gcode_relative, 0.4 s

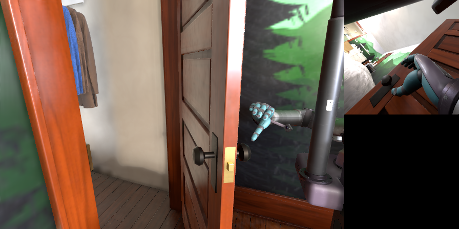R -95 351 940, -91 27 -32, -38 -21 90, 81, tips 15 -1 124, 21 94 125, 4 95 125, -12 95 121, -27 95 107. Camera -738 365 1158, 88 39 -27, 40 -92 -3

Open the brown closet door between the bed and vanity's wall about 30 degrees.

M2
